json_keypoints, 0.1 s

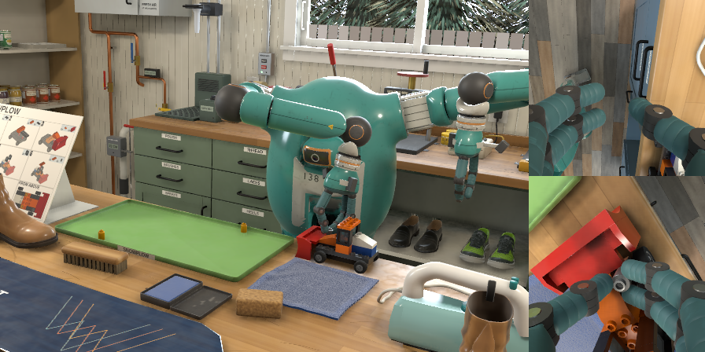R 416 24 64, 14 -19 -97, -58 78 -24, 6, tips 0 -12 145, 12 12 146, -12 11 146. L 401 314 172, 0 0 -100, 94 -35 0, 18, tips 0 18 146, 12 -18 147, -12 -16 147. Base. Camera 1728 71 541, -95 -15 -26, -17 99 4
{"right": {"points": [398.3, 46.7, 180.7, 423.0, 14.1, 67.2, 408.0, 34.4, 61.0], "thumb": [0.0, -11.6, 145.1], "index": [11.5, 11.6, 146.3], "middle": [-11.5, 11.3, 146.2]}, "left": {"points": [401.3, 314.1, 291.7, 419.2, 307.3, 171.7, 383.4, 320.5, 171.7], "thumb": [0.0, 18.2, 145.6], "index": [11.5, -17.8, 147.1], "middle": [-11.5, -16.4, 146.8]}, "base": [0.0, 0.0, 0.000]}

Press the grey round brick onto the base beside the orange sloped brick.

{"right": {"points": [398.7, 46.6, 179.6, 421.8, 16.3, 65.4, 410.2, 31.9, 60.7], "thumb": [0.0, -5.7, 143.0], "index": [11.5, 7.1, 144.8], "middle": [-11.5, 7.0, 144.7]}, "left": {"points": [401.5, 314.3, 291.6, 419.6, 307.3, 171.7, 383.5, 320.8, 171.6], "thumb": [0.0, 18.1, 145.7], "index": [11.5, -17.5, 147.0], "middle": [-11.5, -16.6, 146.2]}}
